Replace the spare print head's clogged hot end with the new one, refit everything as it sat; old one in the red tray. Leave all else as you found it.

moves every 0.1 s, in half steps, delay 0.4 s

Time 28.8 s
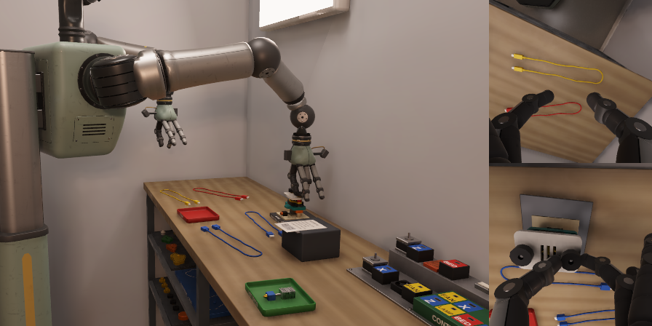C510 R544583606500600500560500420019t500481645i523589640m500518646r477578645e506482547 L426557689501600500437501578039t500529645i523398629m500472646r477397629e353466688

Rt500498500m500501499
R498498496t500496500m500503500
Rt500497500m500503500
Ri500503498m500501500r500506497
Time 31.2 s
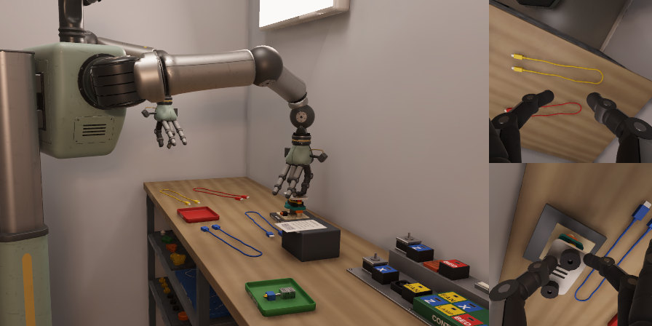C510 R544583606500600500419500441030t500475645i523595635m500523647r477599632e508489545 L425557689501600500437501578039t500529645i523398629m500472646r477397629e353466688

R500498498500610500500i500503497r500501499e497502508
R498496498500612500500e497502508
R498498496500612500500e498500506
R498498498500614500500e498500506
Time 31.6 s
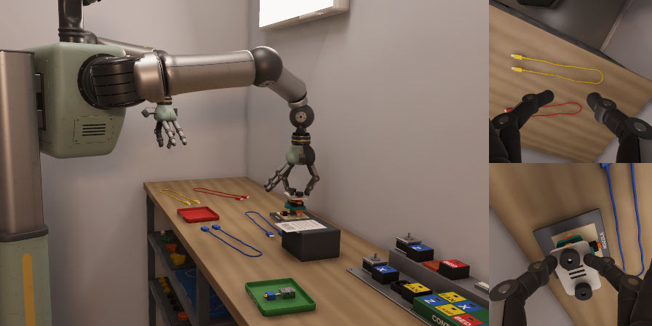C510 R544583606500600500402500520030t500475645i523599632m500523647r477602630e508489544 L425557689500600500437501578039t500529645i523398629m500472646r477397629e353466688

R498498498500614500500e497502508
R498500498500612500500t500503500m500498500e497504508
R498498498500612500500t500505500m500495500e497504508
R498498498500598500500t500505500
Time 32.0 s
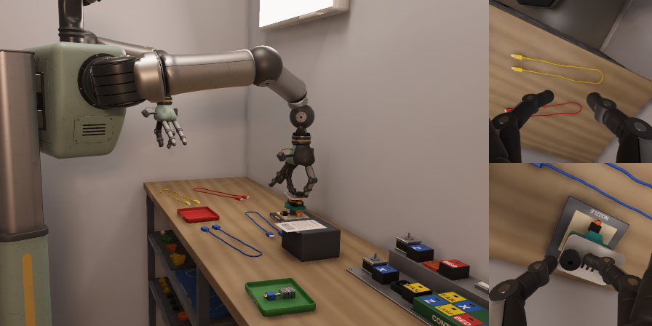C510 R544583606500600500449500586030t500475645i523599632m500523647r477602629e508489545 L425557689501600500437501578039t500529645i523398629m500472646r477397629e353466688

R498498498502556500500t500502500m500498500
R498498498502518500500t500503499i500503498m500496499r500499501
Rt500507497i500499500m500490496r500496504
Rt500511496i500496503m500485494r500494505
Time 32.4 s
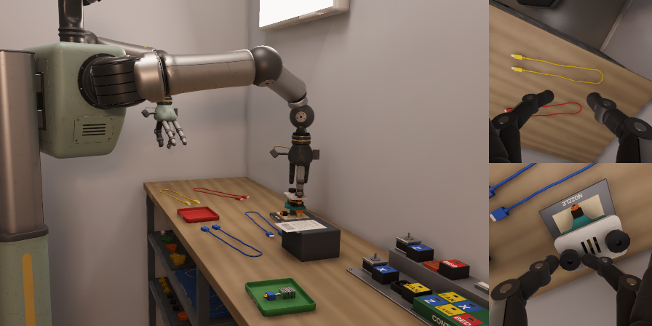C510 R544583606500600499526501596024t500478645i523599632m500520647r477603629e508490545 L425557689501600500437501578039t500529645i523398629m500472646r477397629e353466688

Ri500494505r500494505
R496498498t500511497i500494505m500485495r500494505
R496498500500500500500i500493505r500494505
Ri500493505r500493505
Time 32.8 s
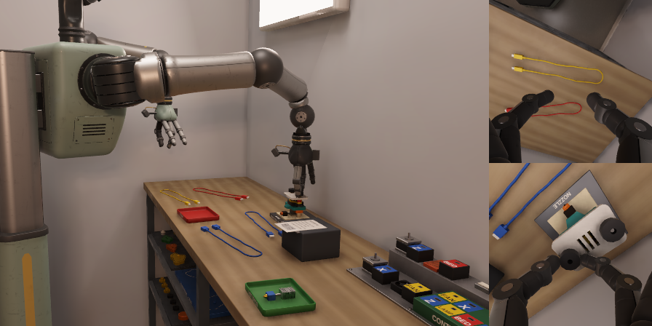C510 R544583606500600500534500594021t500479645i523598633m500518646r477600632e509490544 L425557689501600500437501578039t500529645i523398629m500472646r477397629e353466688

Rt500511496i500494504
Ri500494503
Ri500497502r500496503
R498498500500498500500i500497502r500495503
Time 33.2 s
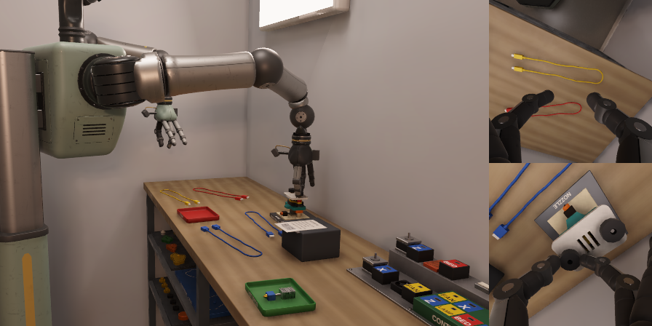C510 R544583606500600500534500594021t500479645i523591639m500518646r477592638e509490544 L426557689501600500437501578039t500529645i523398629m500472646r477397629e353466688

R498498500500466500500i500496502r500497502e493488514
R496498500500422500500i500498501r500500499
R496498500500396500500m500486495r500499500
R498498500500386500500i500499500
R498498498500388500500r500495502
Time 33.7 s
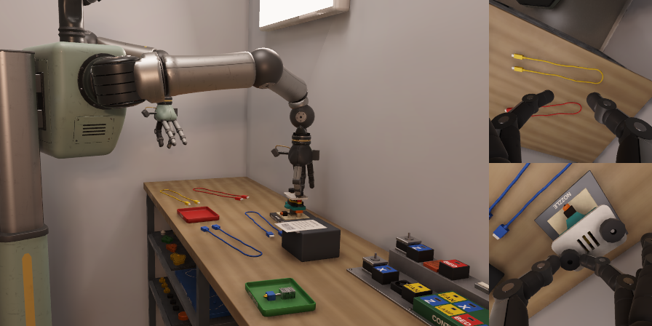C510 R544583606500600500531500595020t500479645i523585642m500518646r477586642e508489545 L425557689501600500437501578039t500529645i523398629m500472646r477397629e353466688

R498498498500388500500
R498498500500390500500i500497501r500495502e495494508
R498498500502388500500i500496502r500496502e500504506
R498498498502388500500e500504504
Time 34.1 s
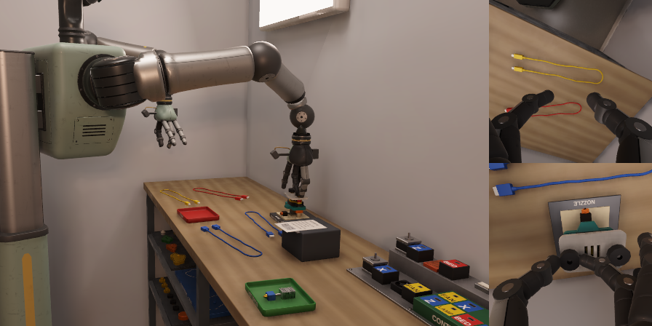C510 R544583606500600499457500590020t500479645i523582643m500517646r477585642e507485546 L425557689501600500437501578039t500529645i523398629m500472646r477397629e353466688

R498498498500390500500e498504506
R498498498500388498500e497504510
R498498498500390498500e497500508
R498498498500390500500e497504508
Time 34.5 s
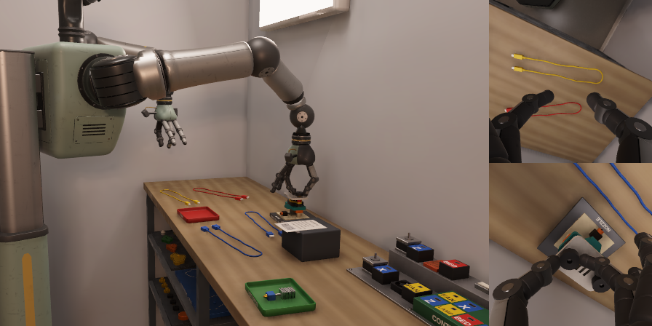C510 R544583606500600500404500528020t500479645i523579645m500518646r477579645e507483546 L425557689501600500437501578039t500529645i523398629m500472646r477397629e353466688

R500498498500386500500e500510506
R500498498500388500500
R500498498500390500500e498502506
R500498498502388498500e500506506
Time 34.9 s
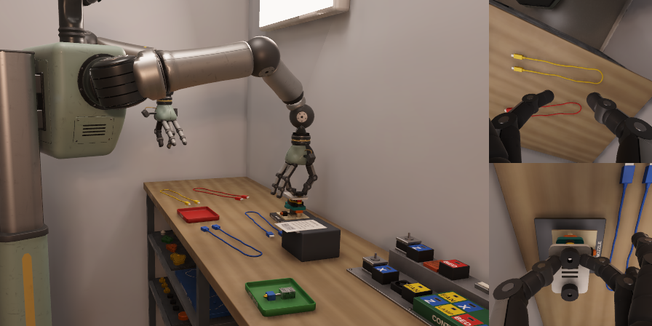C510 R544583606500600500415500448019t500480644i523578645m500518646r477578645e507483546 L425557689501600500437501578039t500529645i523398629m500472646r477397629e353466688

R500498500502388500500e500508504
R500496500500386500500e497504508
R500498500500388500500t500507498e497504508
R500498500502388500500t500503499m500493498
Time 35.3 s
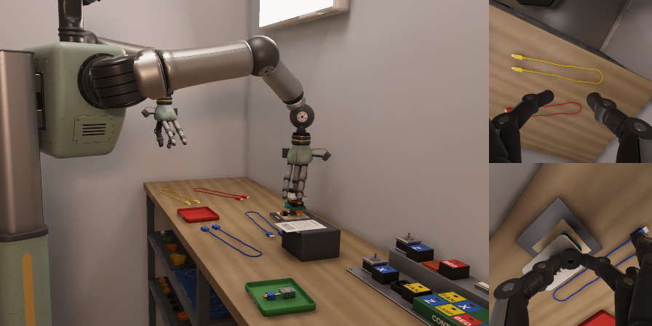C510 R544583606500600499481499402019t500481644i523578645m500518646r477578645e507483546 L425557689501600500437501578039t500529645i523398629m500472646r477397629e353466688

R498498500502388500500t500500499m500501500
R498496500502422498500t500499500
R498498500500466500500m500501500
Rt500499500
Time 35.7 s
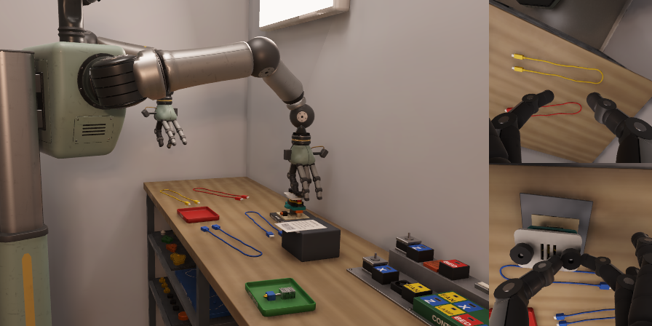C510 R544583606500600499561500421019t500481644i523578645m500518646r477578645e506483547 L425557689501600500437501578039t500529645i523398629m500472646r477397629e353466688

R498498496500500500500t500498500m500501500
R498498496t500497500m500502500
hold
Rt500498500i500508496r500508496
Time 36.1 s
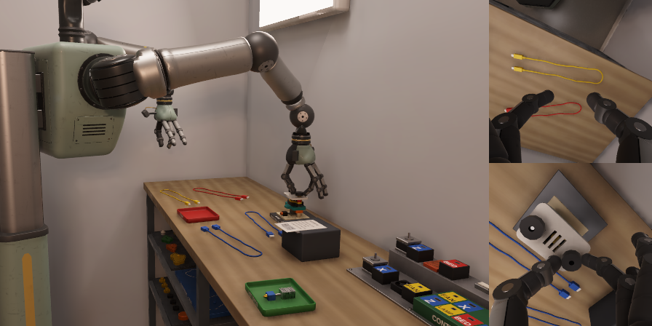C510 R544583607500600500590500456023t500480644i523578645m500521647r477578645e506480548 L425557689501600500437501578039t500529645i523398629m500472646r477397629e353466688

Rt500498500i500514492m500501500r500514492
Ri500517489r500514492
R500500496t500498501i500513491r500513491
Ri500511492r500511492
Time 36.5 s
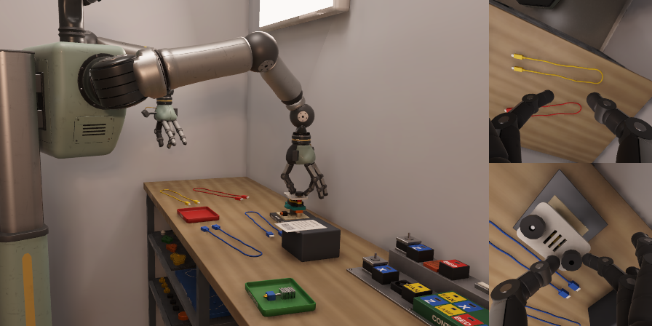C510 R544583606500600500590500456027t500478644i523578645m500522647r477578645e506480547 L425557689501600500437501578039t500529645i523398629m500472646r477397629e353466688

R498500496r500509493
Ri500506496
Rr500504497
R498498498500514500500
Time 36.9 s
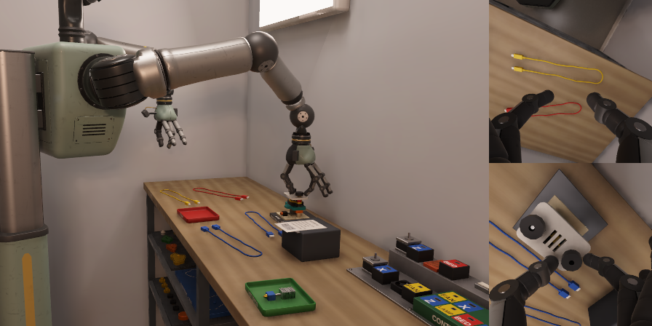C510 R544583606500600500590500456030t500476645i523595635m500523647r477594636e506480547 L425557689501600500437501578039t500529645i523398629m500472646r477397629e353466688

R498498498500556500500
R498498498500594500500i500502498
R498498498500610500500
R500498498500610500500
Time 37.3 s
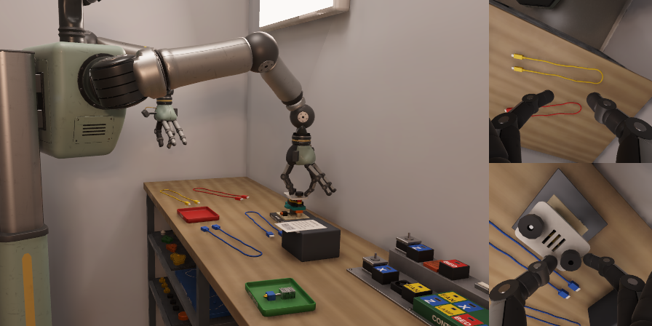C510 R544583606500600500589500455030t500475645i523602630m500523647r477602629e506481547 L425557689501600500437501578039t500529645i523398629m500472646r477397629e353466688

R498500496500612500500
R498498498500612500500
R498498498500612500500e502518502
R498498498500612500500e500510504
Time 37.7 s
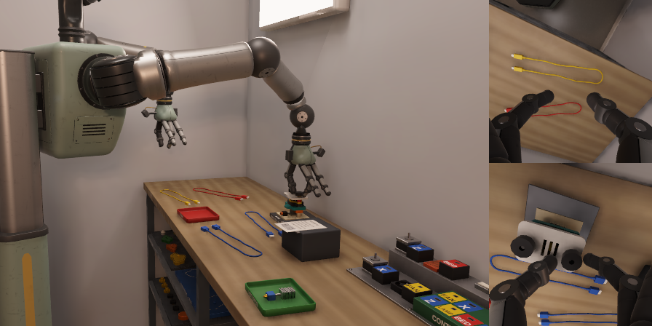C510 R544583606500600500541500409030t500475645i523601631m500523647r477603629e507486546 L425557689501600500437501578039t500529645i523398629m500472646r477397629e353466688

R498500496500614500500e497502508
R498498498500612500500e495496512
R498496500500610500500
R498498498500612500500e497504510
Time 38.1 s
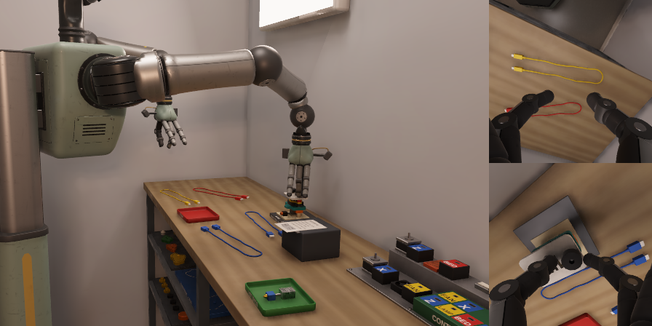C510 R544583606500600500460500409030t500475645i523601631m500523647r477603629e508489544 L425557689501600500437501578039t500529645i523398629m500472646r477397629e353466688

R498500496500612500500e497502508
R498498498500612500500e497504508
R498500496500612500500e497504510
R498498496500612500500e497502510
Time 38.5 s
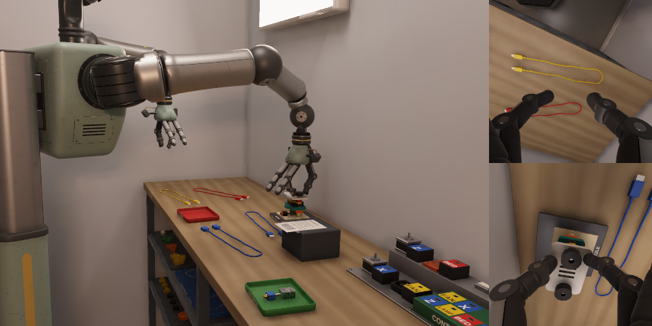C510 R544583606500600500405500469030t500475645i523601631m500523647r477603629e508489545 L425557689501600500437501578039t500529645i523398629m500472646r477397629e353466688

R498498498500614500500e497504508
R498500498500612500500e497504508
R498498498500612500500e497502508
R498498498502614500500t500503500i500502498m500497500e497500508
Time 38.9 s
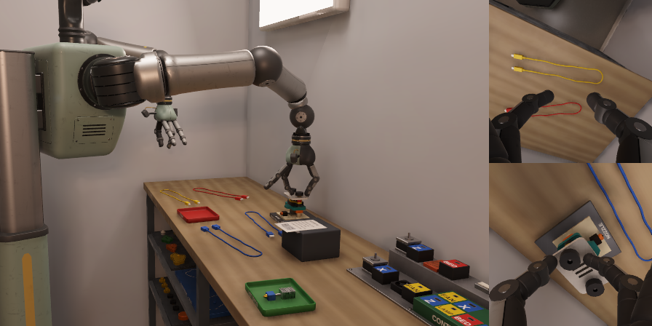C510 R544583606500600500413501549030t500475645i523601631m500523647r477603629e508489545 L425557689501600500437501578039t500529645i523398629m500472646r477397629e353466688

R498498496502610500500t500506500m500495500
R498498496500598500500m500495500e500508504
R498498496500556500500t500502499i500502498m500497499
R498498500t500505498i500500499m500493497r500497503
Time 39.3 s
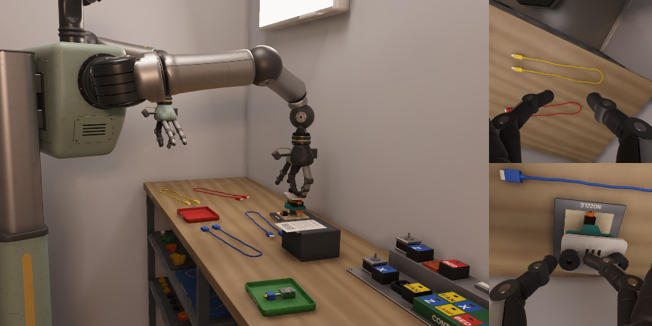C510 R544583606500600500479501598030t500475645i523601631m500523647r477603629e508489545 L425557689501600500437501578039t500529645i523398629m500472646r477397629e353466688

Rt500508497i500497503m500487495r500494505
Rt500510497i500494505m500486495r500494505
Rt500511496i500494505m500486495r500494505
Ri500494505r500494505
